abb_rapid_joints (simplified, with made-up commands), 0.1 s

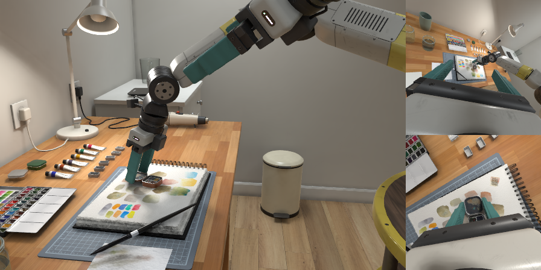R joints 31 62 31 71 121 -40 38, 797 -336 45, 33 -10 -94, -29 -96 0, 47. L joints -8 -5 -3 136 93 24 87, 551 15 400, 67 -55 -50, -39 -83 40, 110. Camera 498 542 445, 13 -94 -30, -99 -14 0
T_ROB_R: MoveAbsJ [30.5,62.3,30.8,70.6,121.1,-40.1,38.3], v10, fine, tool0;
T_ROB_R: g_MoveTo 47.4;
T_ROB_L: MoveAbsJ [-7.8,-4.8,-2.5,135.6,93.2,23.5,86.7], v10, fine, tool0;
T_ROB_L: g_MoveTo 110.0;

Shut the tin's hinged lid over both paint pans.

T_ROB_R: MoveAbsJ [30.3,60.8,29.0,73.9,118.7,-35.8,42.0], v150, fine, tool0;
T_ROB_R: g_MoveTo 42.4;
